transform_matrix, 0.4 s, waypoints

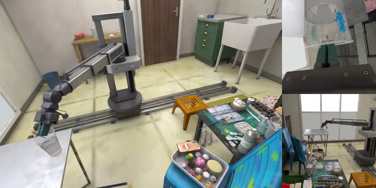R 851 -492 296, 64 -37 -67, 51 86 0, 3. Base. Camera 1428 -111 797, -81 18 -56, 27 96 -8
matrix: -0.582 0.506 0.637 0.851 0.340 0.863 -0.374 -0.492 -0.739 -0.001 -0.674 0.296; gripper: 0.003
base: 0.000 0.000 0.000

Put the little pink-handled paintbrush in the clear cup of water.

matrix: -0.671 0.503 0.545 0.859 0.388 0.865 -0.320 -0.497 -0.632 -0.003 -0.775 0.278; gripper: 0.000
